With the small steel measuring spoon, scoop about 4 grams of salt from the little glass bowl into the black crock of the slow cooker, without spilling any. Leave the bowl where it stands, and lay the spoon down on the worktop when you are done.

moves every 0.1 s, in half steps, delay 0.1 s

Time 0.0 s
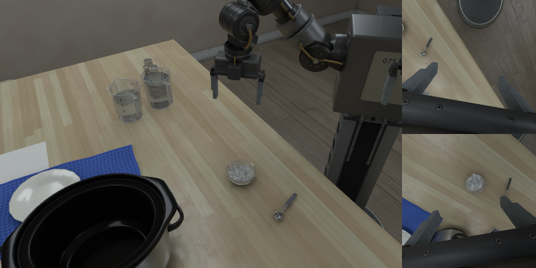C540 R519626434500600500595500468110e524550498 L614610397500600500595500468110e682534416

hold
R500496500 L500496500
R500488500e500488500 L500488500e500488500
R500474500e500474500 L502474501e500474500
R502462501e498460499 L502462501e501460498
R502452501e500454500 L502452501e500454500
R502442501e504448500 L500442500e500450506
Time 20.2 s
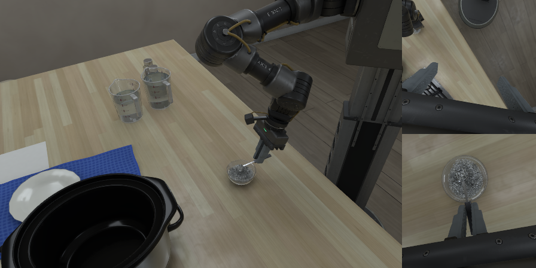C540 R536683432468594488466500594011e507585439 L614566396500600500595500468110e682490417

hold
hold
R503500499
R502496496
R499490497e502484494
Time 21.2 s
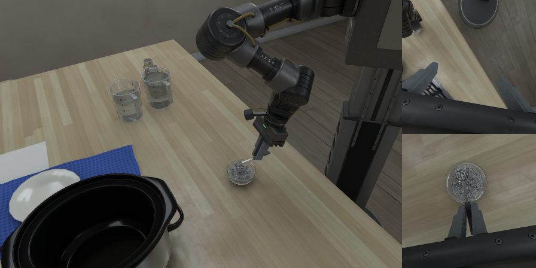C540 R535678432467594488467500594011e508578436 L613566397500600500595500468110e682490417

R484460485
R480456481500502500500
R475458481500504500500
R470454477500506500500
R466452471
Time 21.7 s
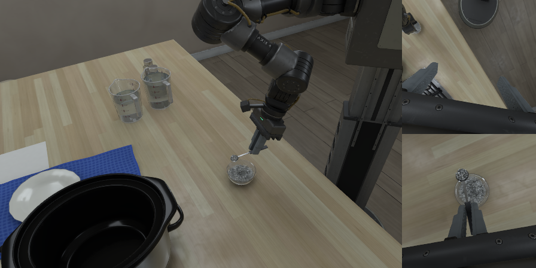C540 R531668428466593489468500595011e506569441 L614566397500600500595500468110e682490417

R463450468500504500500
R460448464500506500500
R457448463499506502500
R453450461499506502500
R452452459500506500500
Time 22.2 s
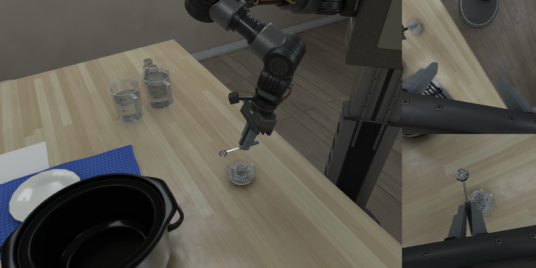C540 R522656420466593490473500596011e502559451 L614566397500600500595500468110e682490417

R450454458500508500500
R450458458500508500500
R448460457499506502500e503478508
R450466458499506502500e502480505
R451470456499506502500e506482496
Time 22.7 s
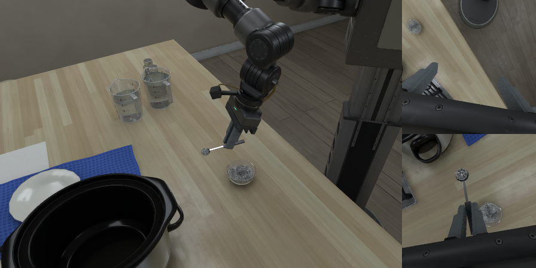C540 R510646410465593493478500598011e501554457 L614566397500600500595500468110e682490417

R452476459500508500500
R450482458500506500500
R450488458499506502500
R447492455499506502500
R444492451499508502500
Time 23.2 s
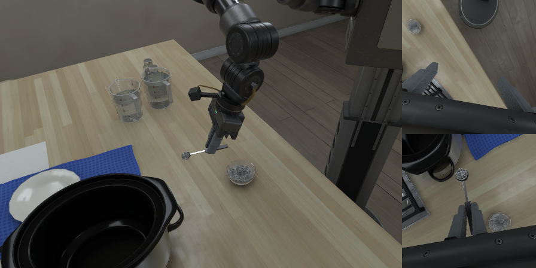C540 R497640400465593495484499599011e502551455 L614566397500600500595500468110e682490417

R441494450500508500500
R441494450500508500500
R441494450497508501500
R441494450497508501500
R441494450499508502500
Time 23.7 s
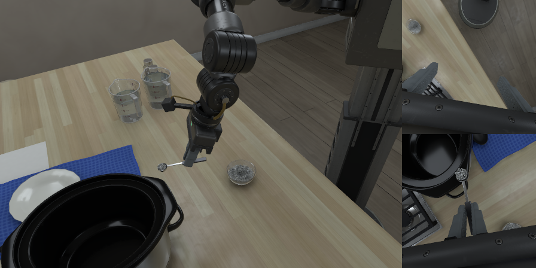C540 R483639388465594497490500600011e505553446 L614566397500600500595500468110e682490417

R441496450499508502500
R442496451499508502500
R446496457499508502500
R453496461499508502500
R463498470
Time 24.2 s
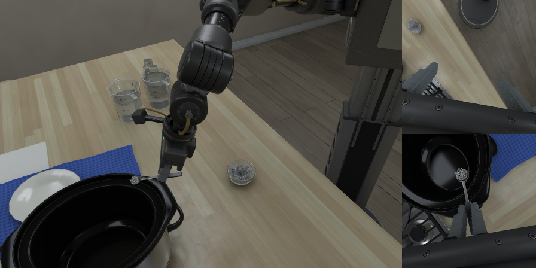C540 R469638376464593499497500600011e513557432 L614566397500600500595500468110e682490417

R473498476500504500500
R484498485
R492498493
hold
R499498502
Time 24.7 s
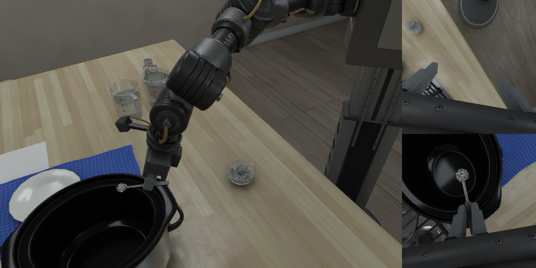C540 R463638371464593500500500600011e521563422 L614566397500600500595500468110e682490417

hold
R500498500498500499500
R501494498489504491500
R499490497478508480500
R496484498468512472500
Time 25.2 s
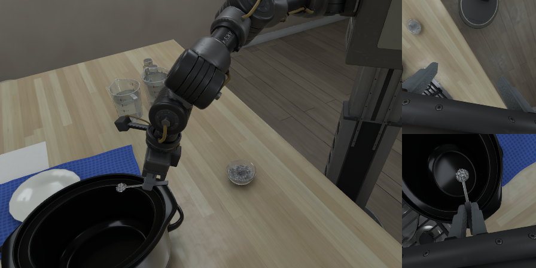C540 R463637371466594498501502600011e520563423 L614566397500600500595500468110e682490417

R496482500462514465500
R494480500455516462500
R493480501451516461500
R492480503449516462500
R491480505447516461500
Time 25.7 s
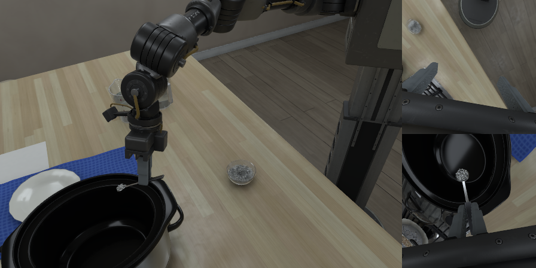C540 R462634371490595470517531593011e507562440 L613566397500600500595500468110e682490417

R491482507447516461500
R490486509446516463500
R489488511445516465500
R488490513445516467500
R490492515443516466500
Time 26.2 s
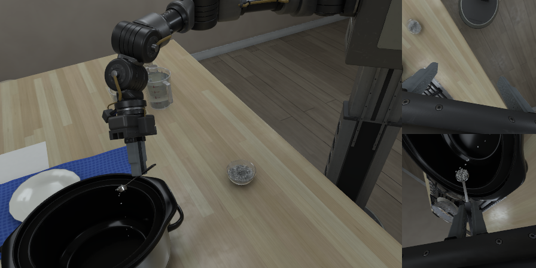C540 R459630372510573433543558569011e495572466 L613566397500600500595500468110e682490417

R490496515442516468500
R491498518441516470500
R492500519441516470500
R494504519440516471500
R495508517440516471500
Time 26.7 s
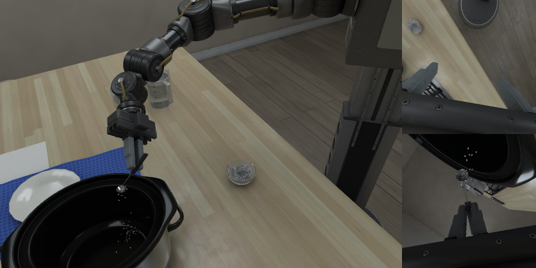C540 R456629376513532406566568532011e494589487 L613566397500600500595500468110e682490417

R498512516441516474500
R498514516446514478500e534606481
R498516514454512481500e536596469
R500512511463510485500e534582469
R504510506478506491500
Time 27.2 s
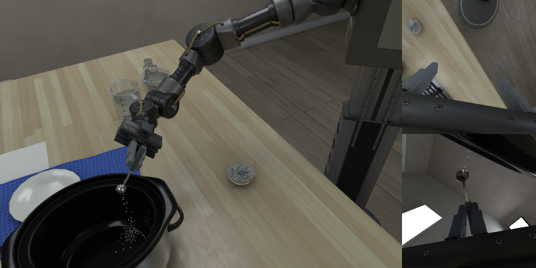C540 R455630380503487401581559495011e500611487 L613566397500600500595500468110e682490417

R503506503
hold
hold
hold
hold
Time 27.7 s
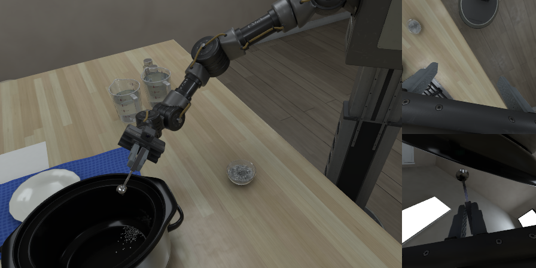C540 R455632381500477403583555487011e503618485 L614566397500600500595500468110e682490417

hold
R503500497
R503500497
hold
hold
hold
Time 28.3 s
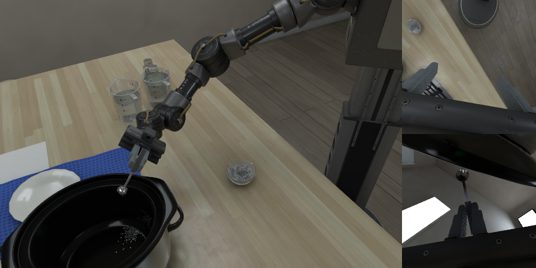C540 R455632380500477403583555487011e503618485 L614566397500600500595500468110e682490417

R518496492511492505500
R536492485521482511500
R551488480532472517500
R563490478537466520500
R571488475541464526500
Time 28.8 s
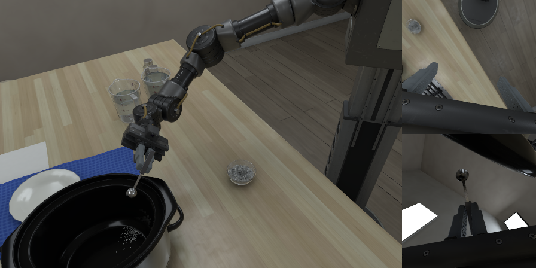C540 R462631377513492401579561506011e499610487 L613566397500600500595500468110e682490417

R577492475544462531500
R581492475544460535500
R585494476543458537500
R588496475540458540500
R589496478536458543500
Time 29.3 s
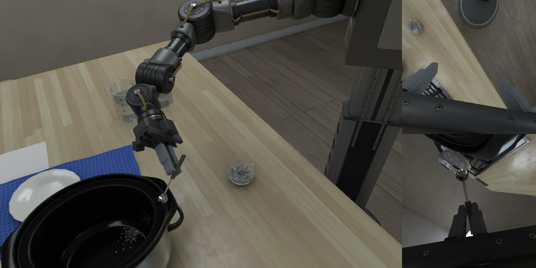C540 R481629371540531414552570550011e494589484 L613566397500600500595500468110e682490417

R591500479533460546500
R588502480532462548500
R587506482530464549500e515432426
R585506487526466552500e520434430
R585514493522468552500e520440441
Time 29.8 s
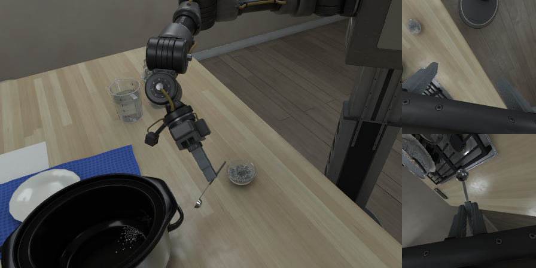C540 R502630366544568441505564577011e495573469 L613566397500600500595500468110e682490417

R583524503519470553500e518454451
R583544519517474554500
R587562535515474558500
R587582551513476559500
R587590561509478558500
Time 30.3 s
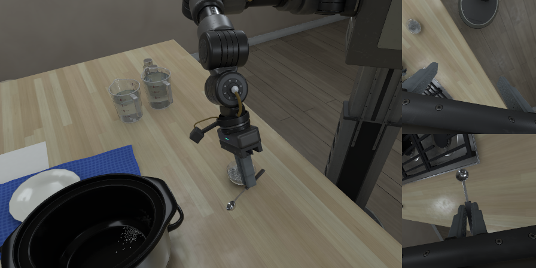C540 R522640370518590460461544581011e499563458 L614566397500600500595500468110e682490417

R583598566508480555500e527510433
R579600567505482552500e541518411
R572602566504482549500
R569606569501482546500
R563606567500484541500
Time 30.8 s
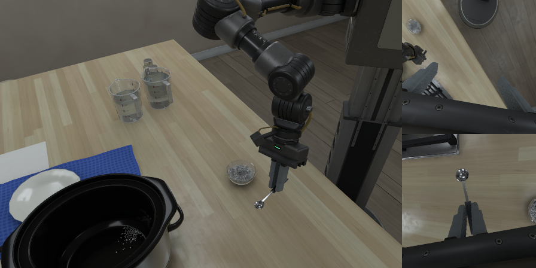C540 R541664386483592465435516574011e506567440 L614566397500600500595500468110e682490417

R557604562498486536500
R549594550498488525500
R541584538498490516500e581586434
R530572527499492508500e553570465
R521564522500494504500
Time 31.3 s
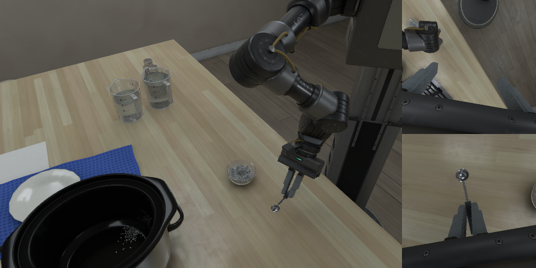C540 R553687398466586461425501566011e527587416 L614566397500600500595500468110e682490417

R512550513
R506536507500498500500
R501522503
R500514500
hold
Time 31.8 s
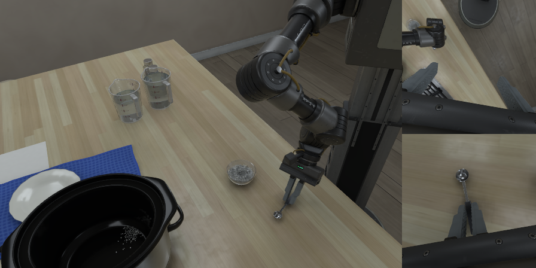C540 R555697401466586461424500564011e532598415 L613566397500600500595500468110e682490417

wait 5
R499500502
hold
hold
hold
R500500500500500500523
hold
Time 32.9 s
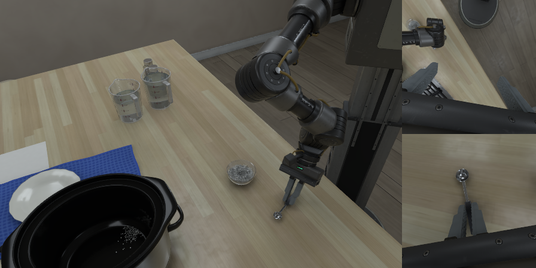C540 R555697401466586460423500564011e531598415 L614566397500600500595500468110e682490417

hold
hold
R500498500
hold
R500494500
R500482500
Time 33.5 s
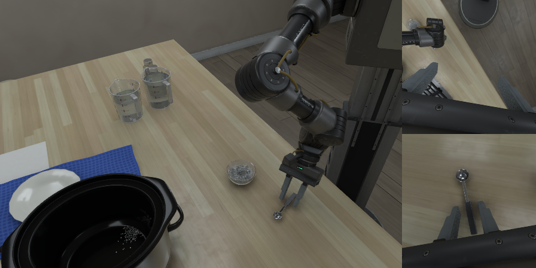C540 R555697401467586460423500564034e531598415 L614566397500600500595500468110e682490417

R500464500500500500538
R500438500e508448480
R502416501500500500540e526414463
R503402499500500500540e540384456
R500400500502500501540e541374463
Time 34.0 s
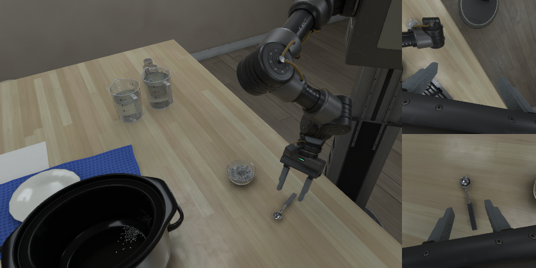C540 R555686401467586460423500564064e533589412 L613566397500600500595500468110e682490417

R500412500502500501532
R499430502
R497460501
R497484501
hold
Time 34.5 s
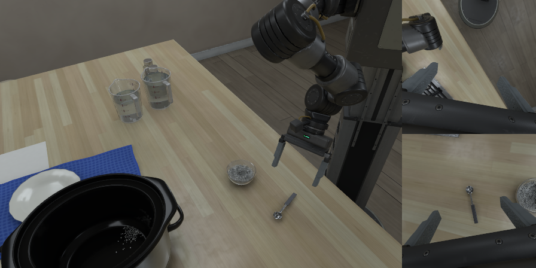C540 R556667401467586460423500564110e538567408 L614566397500600500595500468110e682490417

hold
hold
hold
hold
R502500501
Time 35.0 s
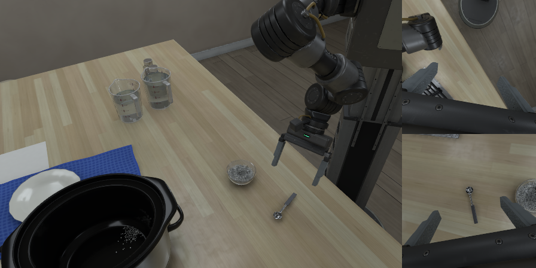C540 R555667401467586461423500564110e538566408 L614566397500600500595500468110e682490417

hold
hold
hold
hold
hold
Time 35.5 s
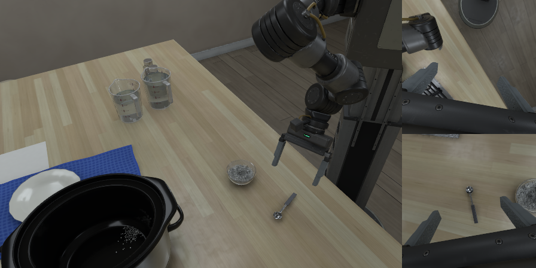C540 R556667401467586461423500564110e539566408 L614566397500600500595500468110e682490417

hold
hold
hold
hold
hold
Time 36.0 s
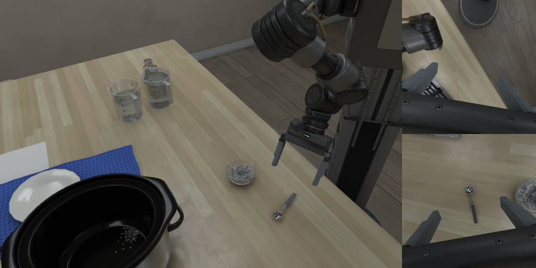C540 R556667401467586461423500564110e539566408 L614566397500600500595500468110e682490417

hold
hold
hold
hold
hold
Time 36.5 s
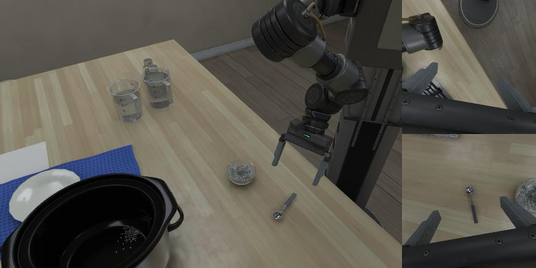C540 R556667401467586461423500564110e539566408 L614566397500600500595500468110e682490417

done
